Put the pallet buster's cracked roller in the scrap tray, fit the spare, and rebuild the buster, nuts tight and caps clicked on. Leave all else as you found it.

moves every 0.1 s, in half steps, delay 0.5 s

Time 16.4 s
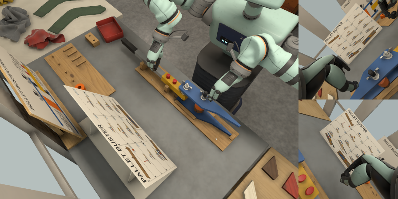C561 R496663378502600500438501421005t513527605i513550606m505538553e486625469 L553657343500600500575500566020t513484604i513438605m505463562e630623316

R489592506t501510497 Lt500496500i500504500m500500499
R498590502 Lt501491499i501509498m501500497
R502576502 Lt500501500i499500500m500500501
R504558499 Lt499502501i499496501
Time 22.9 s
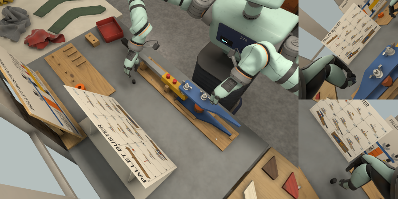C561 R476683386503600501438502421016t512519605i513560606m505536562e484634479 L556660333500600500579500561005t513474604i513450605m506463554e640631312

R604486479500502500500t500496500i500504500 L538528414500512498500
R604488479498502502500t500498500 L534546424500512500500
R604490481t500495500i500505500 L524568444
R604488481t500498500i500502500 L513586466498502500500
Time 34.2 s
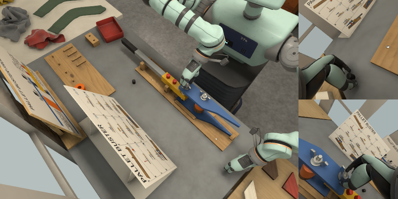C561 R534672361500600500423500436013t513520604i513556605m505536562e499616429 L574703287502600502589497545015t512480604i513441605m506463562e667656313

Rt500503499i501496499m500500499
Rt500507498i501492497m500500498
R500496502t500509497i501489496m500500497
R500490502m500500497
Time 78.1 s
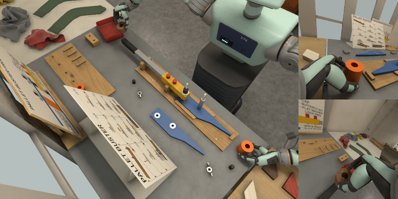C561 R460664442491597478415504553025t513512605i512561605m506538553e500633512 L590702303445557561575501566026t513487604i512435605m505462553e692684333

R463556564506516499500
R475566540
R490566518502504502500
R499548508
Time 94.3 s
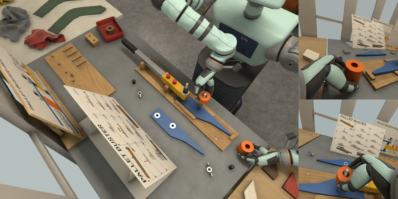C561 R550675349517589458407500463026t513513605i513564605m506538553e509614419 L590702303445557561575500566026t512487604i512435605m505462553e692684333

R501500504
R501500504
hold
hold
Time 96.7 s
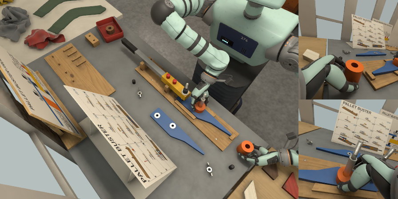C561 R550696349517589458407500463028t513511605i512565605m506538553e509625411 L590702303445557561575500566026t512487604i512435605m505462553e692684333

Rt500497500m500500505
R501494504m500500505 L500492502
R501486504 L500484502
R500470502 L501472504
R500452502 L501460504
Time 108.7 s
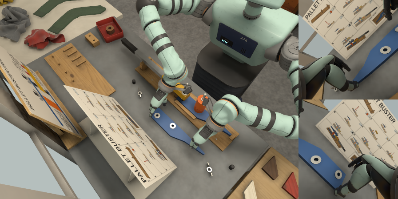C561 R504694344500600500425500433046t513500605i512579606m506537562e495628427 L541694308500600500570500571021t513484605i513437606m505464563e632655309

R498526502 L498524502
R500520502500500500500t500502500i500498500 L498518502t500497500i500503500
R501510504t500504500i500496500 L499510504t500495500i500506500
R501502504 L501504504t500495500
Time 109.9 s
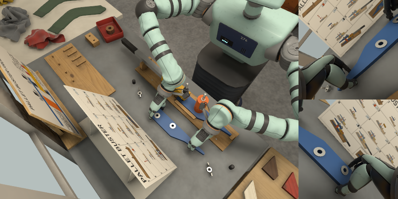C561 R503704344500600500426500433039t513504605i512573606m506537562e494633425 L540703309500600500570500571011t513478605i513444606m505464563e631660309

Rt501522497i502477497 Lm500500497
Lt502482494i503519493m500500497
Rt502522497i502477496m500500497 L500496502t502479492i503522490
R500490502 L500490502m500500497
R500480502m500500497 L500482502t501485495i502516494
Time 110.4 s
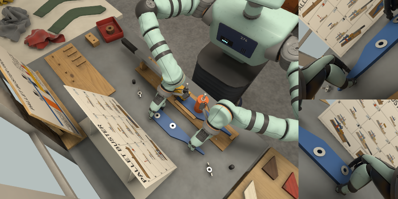C561 R503704344500600500426500433036t513506605i512572606m506537562e494633425 L540704308500600500570500571007t513476604i513448606m505464562e631660309

R502468502 L501470504t501487496i501513495m500500497
R503458504m500500498 L503456506t501484495i502515494
R503440506 L503438504t502482494i503517493m500500498
R503428504m500500498 L501428504t502480493i503520492m500499498
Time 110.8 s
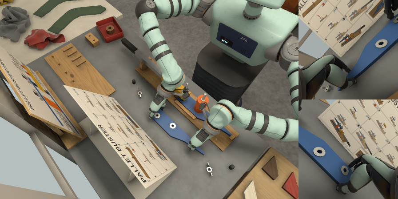C561 R503704344500600500426500433033t513508605i513571606m506537558e494633425 L540704308500600500570500571007t513475604i513448606m505463558e631660309

R502422502 L501422504t502478492i504521491
R503420504 L503420504
R505418505 L505420503
R509418507 L507420507
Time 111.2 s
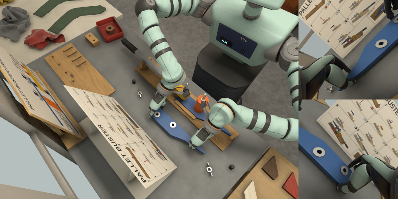C561 R503697344500600500426500433033t513508605i513570606m506537555e494628427 L540697308500600500570500571007t513476604i513448605m505463554e631656309

R520424515 L520424515
R532432524 L534432525
R545442532 L545442532
R554452537 L551452535
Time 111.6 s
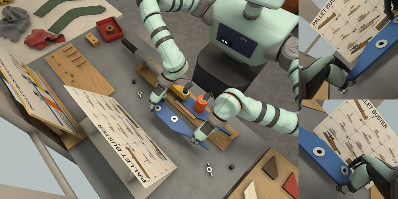C561 R503683344500600500426500433033t513508605i513570606m506537554e496622429 L540683308500600500570500571007t513475604i513448605m505462553e630649309

R556462538 L554462539
R556470538 L554470539
R554480537 L554480539
R554488537500502500500 L552488537500502500500
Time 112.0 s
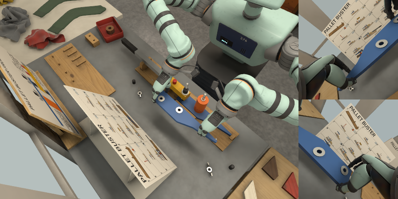C561 R507668347500600500426500433033t513508605i513570605m506537553e498614433 L544668311500600500570500571007t513475604i513448605m505462553e633640310

R551494535 L549492535
R549498533 L547498534
R538508527 L536508525
R523516517 L521516517502500498500
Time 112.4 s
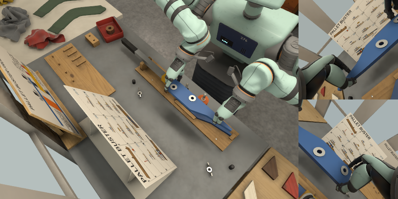C561 R519660354499600500426499433033t513508605i513570605m506537553e501607437 L556660319499600500570501571007t513475604i513448605m505462553e642634311

R509518509 L509518509
R503514504 L503512506
L501504504
hold
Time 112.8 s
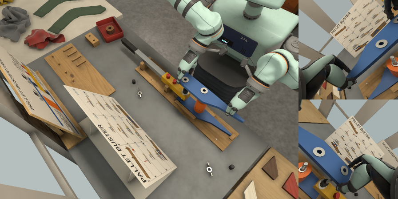C561 R530660362499600500425499433033t513508605i513570605m506537553e504603438 L567660326499600499571501570007t513475604i513448605m505462553e652631313

hold
hold
hold
hold
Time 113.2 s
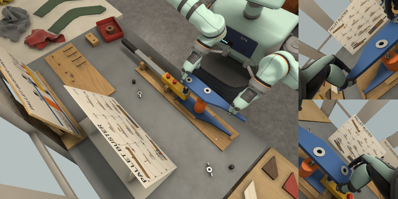C561 R533665363499600500425500434033t513508605i513570605m506537553e504604436 L570664327500600500571500570007t513475604i513448605m505462553e654632313

R501496504 L499494506
hold
R501494506
hold
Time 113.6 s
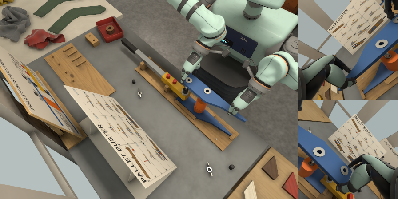C561 R534664364499600500425500434033t513508605i513570605m506537553e504604436 L570664328500600500571500570007t513475604i513448605m505462553e654632313

hold
hold
R500498502 L498500502
R498502502 L498504502
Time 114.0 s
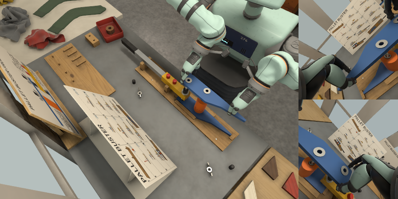C561 R533665364499600500425500434033t513508605i513570605m506537553e504605436 L570664328500600500571500570007t513475604i513448605m505462553e654632313

R498504502 L501506504
R500502502 L501504504
R502502502 L501502504
R503500504 L501502504
R501500504 L501502504
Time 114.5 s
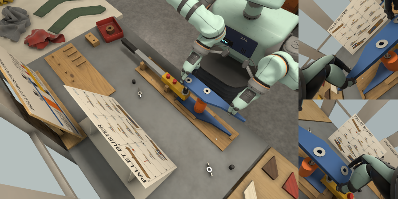C561 R533665364499600500425500434033t513508605i513570605m506537553e504605436 L570665328500600500571500570007t513475604i513448605m505462553e654633313

R501500504 L501500504
L499498504
hold
hold
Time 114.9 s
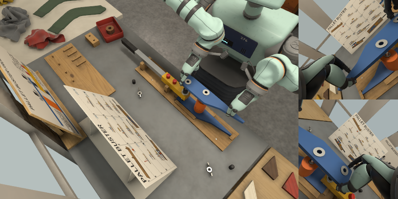C561 R533667363499600500425500434033t513508605i513570605m506537553e503606435 L570668328500600500571500570007t513475604i513448605m505462553e654634313

hold
R500498502 L501496504
R500502502 L501500504
R503504504 L501504504
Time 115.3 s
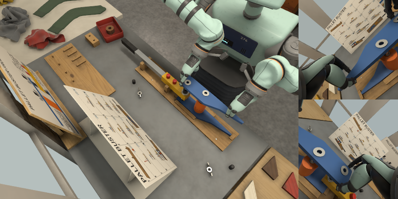C561 R533668364499600500425500434033t513508605i513570605m506537553e503606435 L570669328500600500571500570007t513475604i513448605m505462553e654634313

R503504504 L501504504
R500504502 L501504504
R501504504 L501506504
R501508504 L501508504
R501510504 L501510504
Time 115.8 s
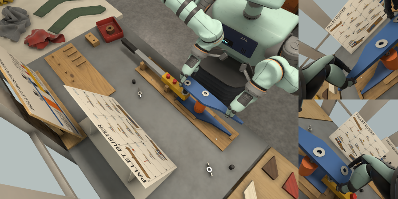C561 R533669364499600500425500433033t513508605i513570605m506537553e503607434 L570670327500600500571500570007t513475604i513448605m505462553e654635312

R501510504 L501510504
R502510502 L501510504
R502510502 L501510504
R500512502t501517498i501483498m500501499 L500512502t503483494i503516494
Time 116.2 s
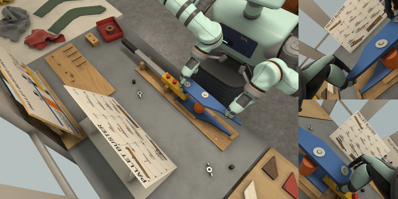C561 R533671364499600500425500434033t513508605i513570605m506537553e503607434 L570672327500600500571500570007t513475604i513448605m505462553e654636312

R501506504t500506500i500494500m500500499 L501506504t501494499i501506499
R501500504t500499500i500501500m500499500 Lt500501500i500499500
Ri500501500m500499501 Li499499500
Rt500498500i500501500 Lt500502500i500499500
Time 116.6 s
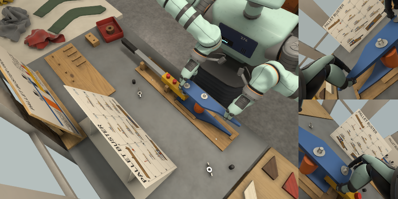C561 R533676364499600500425500434033t513508605i513570605m506537553e502609432 L570676328500600500571500570007t513475604i513448605m505462553e654638312

Rt500498500i500502500 Lt500502500i500499500
Rt500494500i500506500m500500501 Lt500506500i500494500m500500501
Rt500494500m500500505 Lt500508500i500491499m500500502
Rt500496500 Lt500506500i500493499m500502506
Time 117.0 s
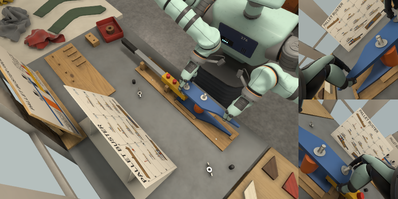C561 R533677364499600500425499434035t513507605i512572605m506537553e502610431 L570677328500600500571500570009t513476604i513446606m505462553e654638312

Rm500500505 Lt500503500m500502506
Rm500500504 Li500499500m500501506
R500490502 L500492502m500499504
R500478502m500500502 L501484504
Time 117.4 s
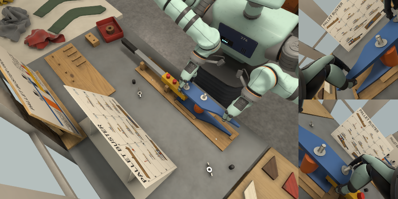C561 R533677364499600500425500434042t513502605i512576606m506536554e502610431 L570678328500600500571500570015t513480604i513442606m505462553e654638312

R501458504 L501468504
R501434504 L501448504m500500501
R495428505500502500500t500501500i501498500 L501436504
R487438506t500507501i501492501m500500499 L501432504
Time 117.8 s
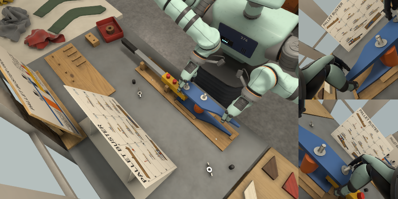C561 R533677364499600500425500433045t513499605i512578605m506536560e502610431 L570678328500600500571500570021t513485604i513437605m505464560e654638312

R471458506500504500500t500504500i500498500m500500501 L500444502
R454480506500506500500t500505500i500496500m499500500 L500462502
R443498510500506500500t500497499i500501499m500500501 L498478502
R437504511500508500500t500501499i500499499
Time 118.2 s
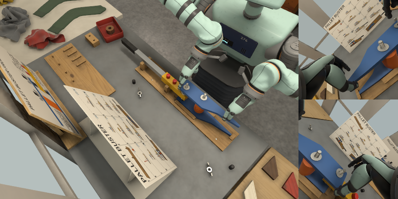C561 R533667364499600500425500434045t513499605i512578605m506536562e504605436 L570669328500600500571500570022t513485604i513437605m505463562e654634313

R437506511500508500500t500502500i500497500
R437506511498508500500t500504500 L502496502
R437506511498508502500t500505500i500495500
R437506511500508502500
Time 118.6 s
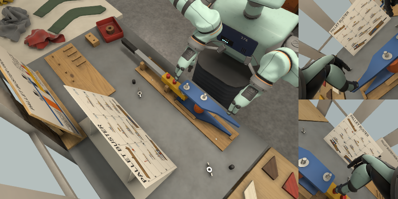C561 R527660364500600500423500436038t513504605i513574606m505536562e502604441 L570660328500600500571500570022t513485604i513437605m505464562e654630314

R437508511500508500500t500504500i500495500
R439510511500508500500t500504500
R445514510500508502500t500504500i500495500
R451518509500508502500t500504500
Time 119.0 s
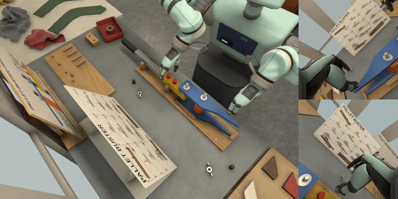C561 R511662367500600500419500441035t513506605i513570605m506536562e496608449 L570659328500600500571500570022t513485604i513437605m505464562e654630314

R459526508500506500500t500504500i500496500
R463534507498506500500t500504500
R469550506t500501500i500499500
R475572506t500506499i500494499m500500499
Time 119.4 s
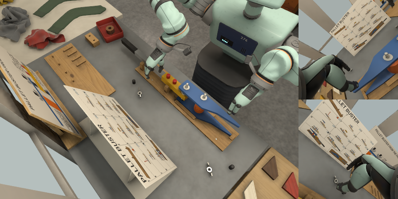C561 R497665369500600500416500446027t513511605i513565605m506536562e493611453 L570659328500600500571500570022t513485604i513437605m505464562e654630314

R484584504t500502500i500499500m499500500
R494584503t500505499i500495499
R500568502t499500500i500503500
R502542502
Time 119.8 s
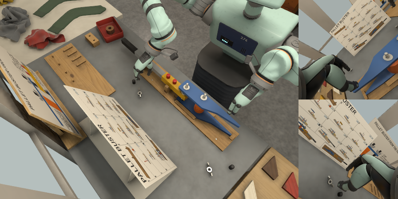C561 R488670370500600500414500450021t513515605i513561605m506536562e491615454 L570659328500600500571500570022t513485604i513437605m505464562e654630314

R502522502
hold
hold
hold
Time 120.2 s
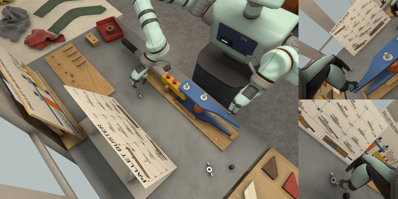C561 R484689370500600500413500450016t513519604i513558605m505536562e487623453 L569659328500600500571500570022t513485604i513437605m505464562e654630314

hold
hold
hold
hold
